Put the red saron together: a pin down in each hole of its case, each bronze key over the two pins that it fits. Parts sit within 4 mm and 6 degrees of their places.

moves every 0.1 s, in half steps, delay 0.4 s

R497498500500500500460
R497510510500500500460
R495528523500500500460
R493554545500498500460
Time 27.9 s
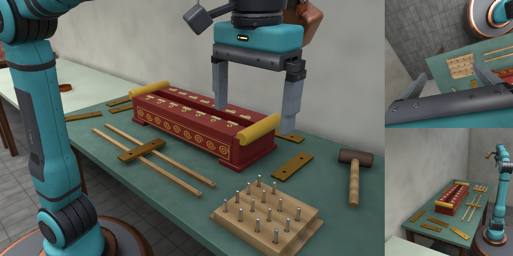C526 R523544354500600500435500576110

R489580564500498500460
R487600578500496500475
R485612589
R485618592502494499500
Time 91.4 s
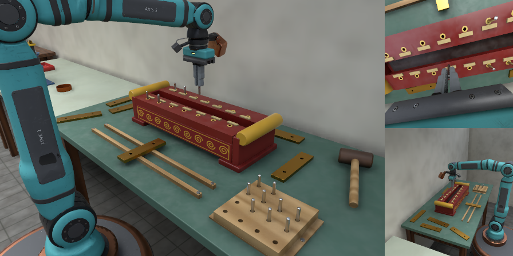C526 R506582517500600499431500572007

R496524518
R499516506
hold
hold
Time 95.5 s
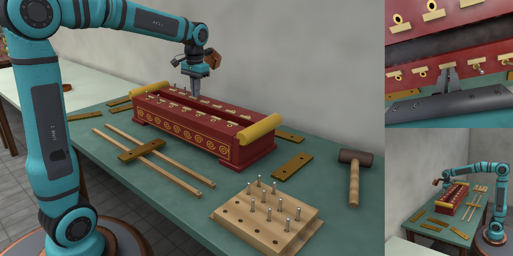C526 R503599534500600500431500572010

R497462500
R498438494
R499420488
R506424467
R512442437
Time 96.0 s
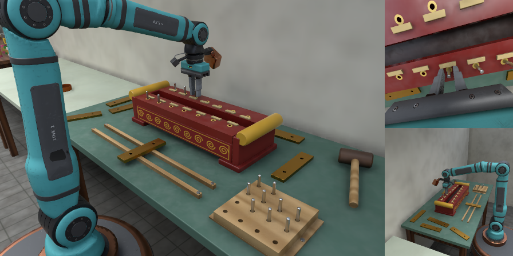C526 R503598534500600500431500572022

R520466404
R526484378
R531492360
R533496354
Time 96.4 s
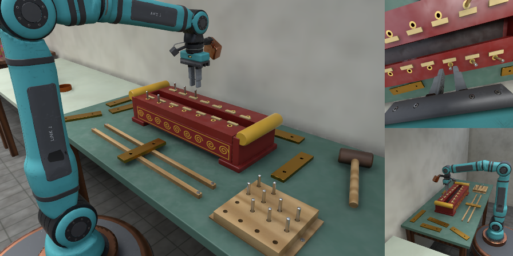C526 R503588532500600500431500572022

R532498349
R532498349
R533498346
R533498346
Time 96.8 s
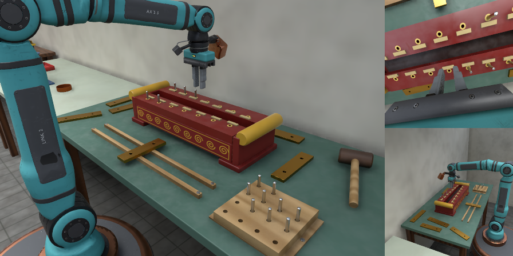C526 R506585517499600501431499572022

R533498346
R531498348
R532498349
R534498348
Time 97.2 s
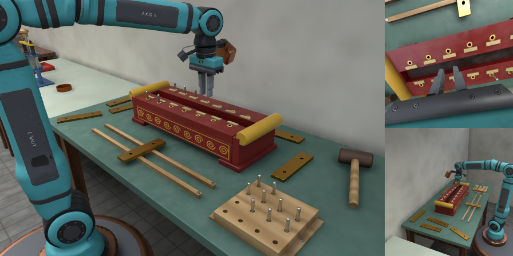C526 R511585494499600501431499572022

R533498346
R533500346
R533500346
R533500346
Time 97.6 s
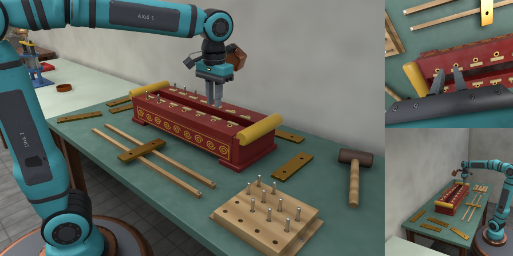C526 R517585469499600501431499572022

R533504346
R533508346
R532516349
R534524351
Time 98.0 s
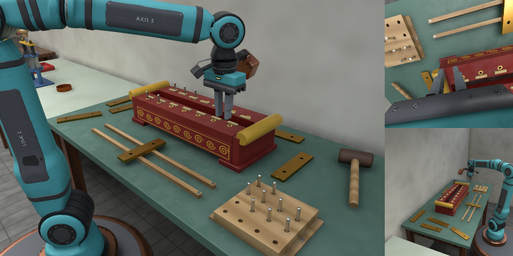C526 R523585446499600501431499572022

R532536355
R529552359
R526570371
R523592391
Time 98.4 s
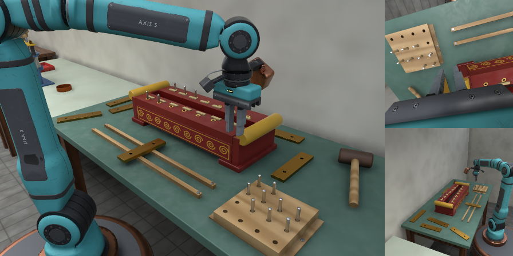C526 R528586423500600501431499572022

R517604417
R511608446
R505594469
R501576487
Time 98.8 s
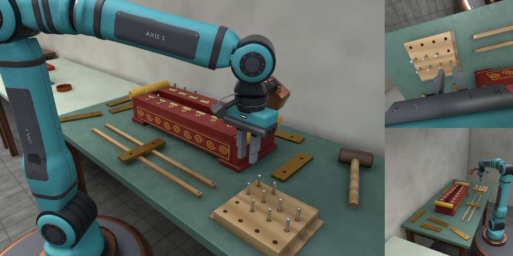C526 R532594402500600501431499572022

R499558496
R497546500
R497534500
hold
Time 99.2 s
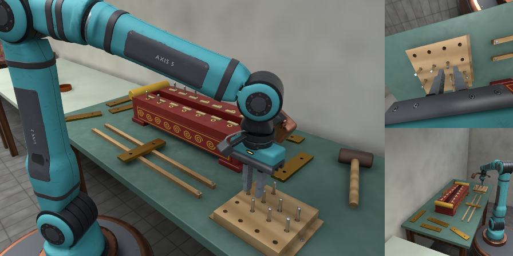C526 R534610393499600501431499572022

hold
hold
hold
R500498500
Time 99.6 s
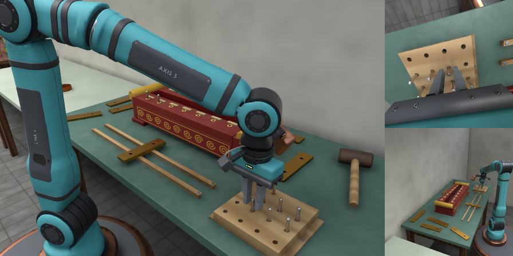C526 R534618393499600500431499572022

hold
R498498501499500498478
hold
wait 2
R499486498
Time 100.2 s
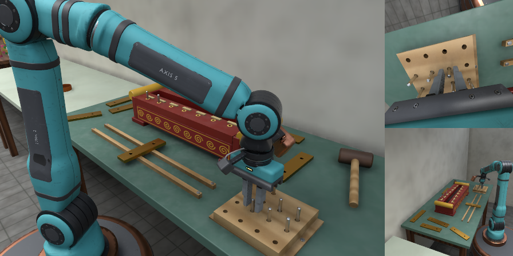C526 R534618393500600500431500572022

R499464498
R498434501
R496404505
R488382518
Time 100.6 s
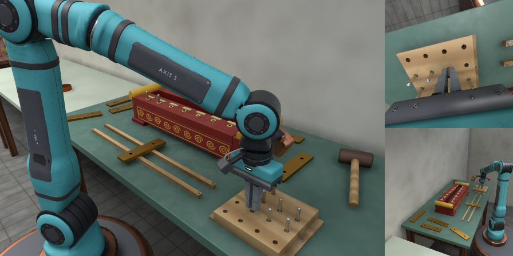C526 R534618393500600500431500572007

R480368537
R466372563
R455386591
R445408613
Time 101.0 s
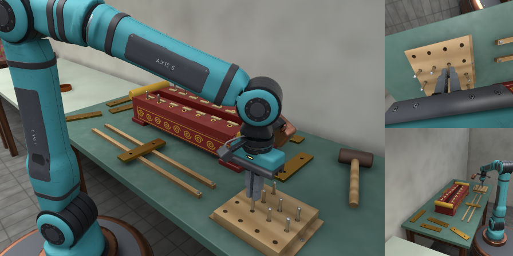C526 R534609393500600500431500572007

R438430627
R434448635
R432464639
R430476643
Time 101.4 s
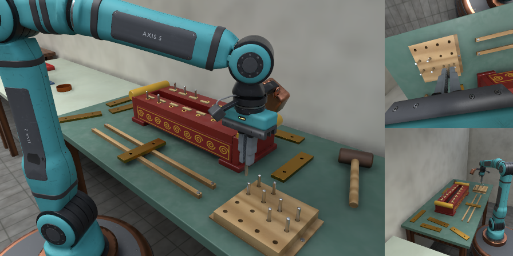C526 R530591403500600499431501572007

R430486646
R430492646503500500500
R430496646
R430498646
